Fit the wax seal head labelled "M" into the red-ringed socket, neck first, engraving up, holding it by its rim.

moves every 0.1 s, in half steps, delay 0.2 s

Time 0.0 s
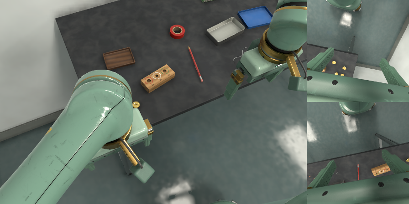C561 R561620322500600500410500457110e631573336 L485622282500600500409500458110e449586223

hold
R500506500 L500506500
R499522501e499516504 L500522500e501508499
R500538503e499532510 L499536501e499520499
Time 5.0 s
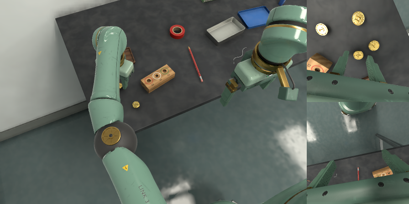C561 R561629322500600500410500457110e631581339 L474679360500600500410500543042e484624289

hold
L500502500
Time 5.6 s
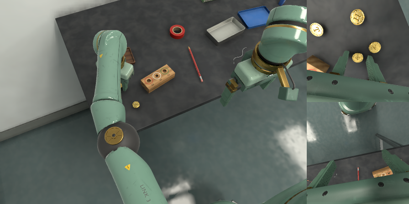C561 R561629322500600500410500457110e631581339 L474682361500600500410500543042e485625289

hold
hold
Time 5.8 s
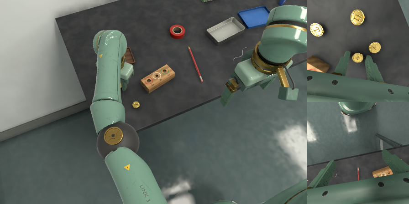C561 R561629322500600500410500457110e631581339 L474682360500600500410500543024e484625289

hold
L500498500500500500492
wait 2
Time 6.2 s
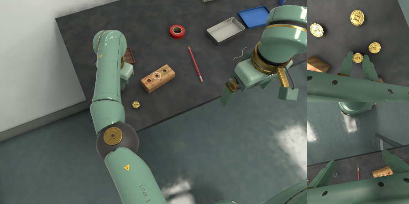C561 R561629322500600500410500457110e631581339 L474682360500600500410500543024e485625289

L501498499
hold
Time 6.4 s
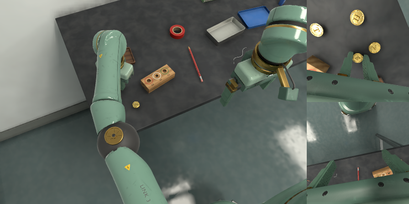C561 R561629322500600500410500457110e631581339 L474682360500600500410500543024e485625289

hold
L501482499
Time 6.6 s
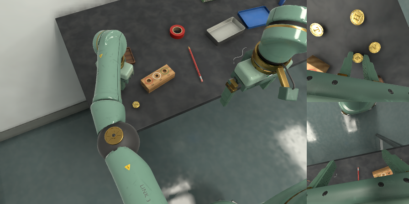C561 R561629322500600500410500457110e631581339 L474681360500600500410500543024e485625289

L503458500
L524444501
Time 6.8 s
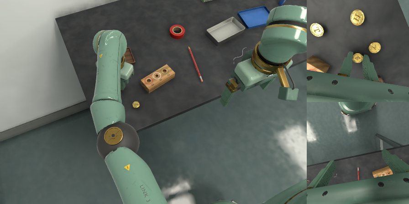C561 R561629322500600500410500457110e631581339 L474680360500600500409500543024e484624289

L554446503
L578464504
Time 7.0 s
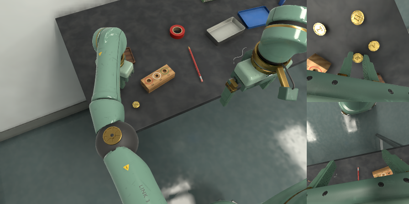C561 R561629322500600500410500457110e631581339 L474676361500600500409500542024e484621289

L589482507
L586498507
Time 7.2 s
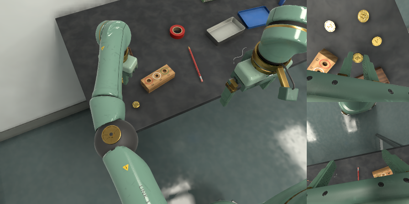C561 R561629322500600500410500457110e631581339 L481671361500600500409500542024e485620289

L574506506
L551512503e518500507
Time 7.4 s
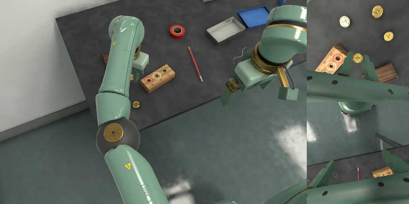C561 R561629322500600500410500457110e631581339 L493670362500600500410500543024e487620290

L530512501
L514508500
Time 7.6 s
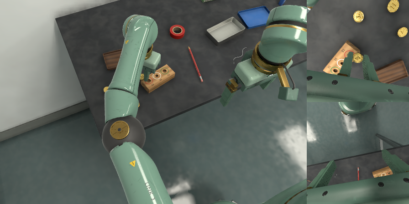C561 R561629322500600500410500457110e631581339 L498671363500600500409500543024e490620291

hold
hold
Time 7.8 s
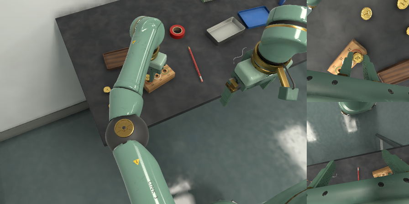C561 R561629322500600500410500457110e631581339 L500672363500600500409500543024e490620291

hold
hold
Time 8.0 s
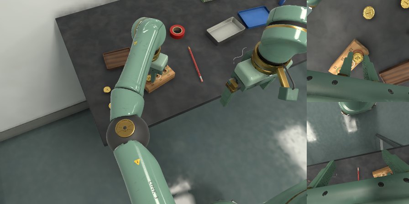C561 R561629322500600500410500457110e631581339 L501673363500600500410500543024e490620291

L500500500
L500504500
L500506500
L500508500
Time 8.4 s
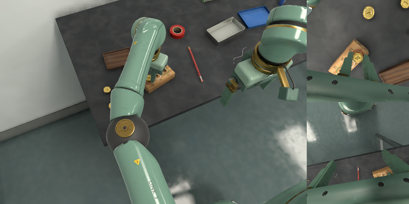C561 R561629322500600500410500457110e631581339 L500673363500600500410500543024e490620292

L501508499
L501506499
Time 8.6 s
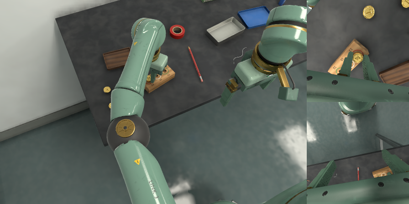C561 R561629322500600500410500457110e631581339 L500674363500600500410500543024e491621292

L500504500
L500504500
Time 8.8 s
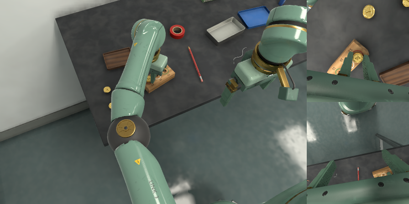C561 R561629322500600500410500457110e631581339 L500675363500600500410500543024e491621292

L501502499
L501502499
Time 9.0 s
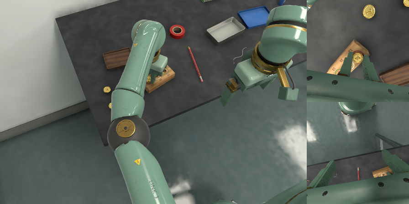C561 R561629322500600500410500457110e631581339 L500675364500600500410500543024e491622292

hold
L501502499
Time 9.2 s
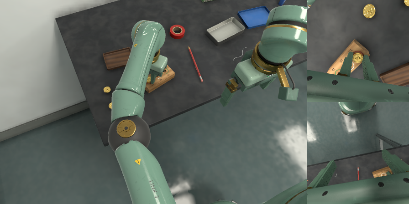C561 R561629322500600500410500457110e631581339 L501676363500600500410500543024e491622292

hold
L499502499
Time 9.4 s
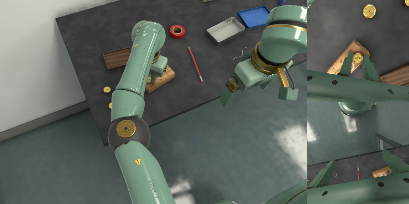C561 R561629322500600500410500457110e631581339 L500676363500600500410500543024e491622292

L499502499
L500498500
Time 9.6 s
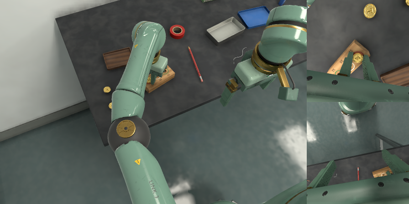C561 R561629322500600500410500457110e631581339 L501676363500600500410500543024e491622292

hold
hold
hold
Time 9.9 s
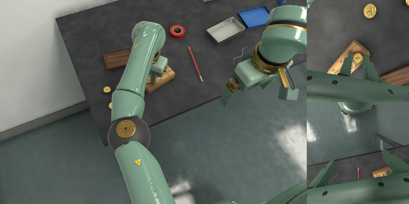C561 R561629322500600500410500457110e631581339 L501676364500600500410500543024e491622292

hold
hold
L500500497500500500518
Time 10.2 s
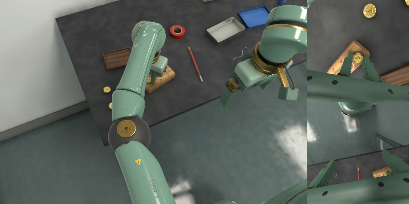C561 R561629322500600500410500457110e631581339 L501676364500600500410500543024e491622292

hold
hold
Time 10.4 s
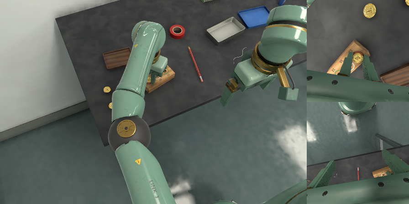C561 R561629322500600500410500457110e631581339 L501676363500600500410500543041e491622292

L500498500
L500496500
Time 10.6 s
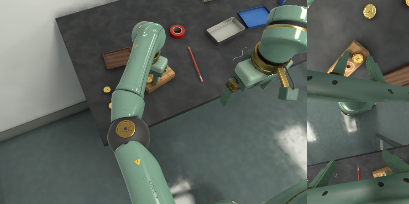C561 R561629322500600500410500457110e631581339 L501676363500600500410500543042e491622292

L500482500
L501462499
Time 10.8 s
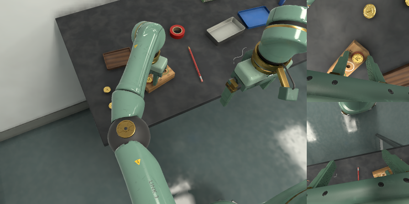C561 R561629322500600500410500457110e631581339 L500676363500600500410500543042e491622292

L501436499
L500416497
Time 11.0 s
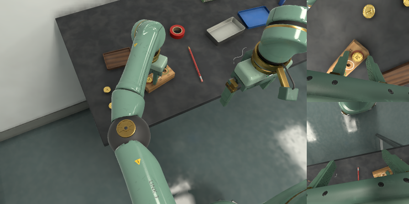C561 R561629322500600500410500457110e631581339 L501671363500600500410500543042e491620292

L501414499
L501426499
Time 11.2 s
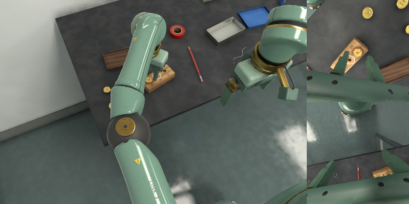C561 R561629322500600500410500457110e631581339 L500664363500600500409500542042e491616292

L500454500
hold
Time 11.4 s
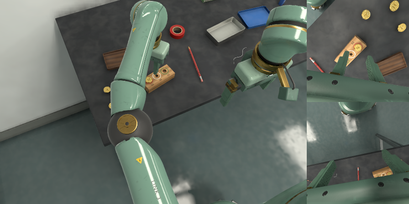C561 R561629322500600500410500457110e631581339 L501656363500600500409500542042e493611292

hold
L500498497
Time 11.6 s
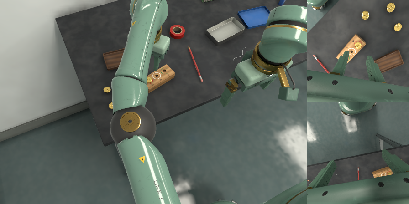C561 R561629322500600500410500457110e631581339 L500654364500600500409500542042e494610292

L500498497
hold
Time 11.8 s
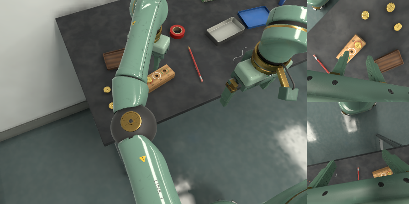C561 R561629322500600500410500457110e631581339 L500654363500600500409500542042e494610292

hold
hold
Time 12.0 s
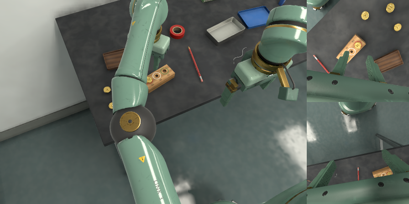C561 R561629322500600500410500457110e631581339 L500654363500600500409500542042e493610292

hold
hold
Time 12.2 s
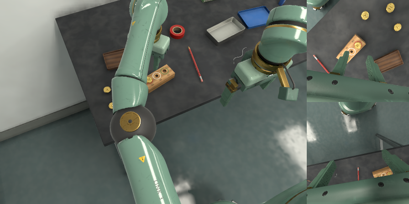C561 R561629322500600500410500457110e631581339 L500654363500600500409500542042e493610292

hold
hold
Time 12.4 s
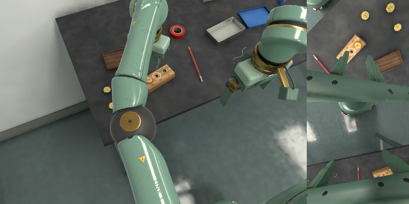C561 R561629322500600500410500457110e631581339 L500654363500600500409500542042e493610292

hold
hold
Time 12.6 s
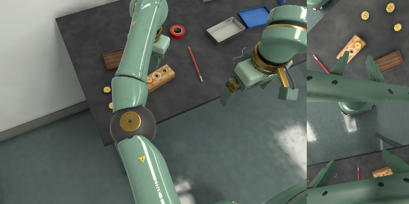C561 R561629322500600500410500457110e631581339 L500654363500600500409500543042e493610292

done
